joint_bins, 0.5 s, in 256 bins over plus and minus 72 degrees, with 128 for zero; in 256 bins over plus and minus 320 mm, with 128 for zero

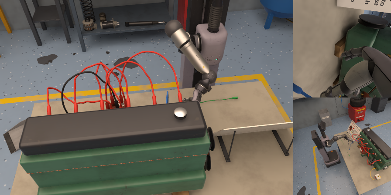R joints 149 25 25 112 -101 -71 50, 503 -252 98, -13 -76 -63, 99 -5 -15, 81, tips 13 -11 103, 20 89 104, 5 90 105, -8 34 55. Torso joints 528. Base. Camera 1361 -489 1102, -69 4 -72, 10 99 -4

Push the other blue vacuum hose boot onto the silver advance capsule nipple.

128 128 128 128 128 128 128 255 128 128 128 128 128 128 128 128 128 128 128 128 128 117 115 128
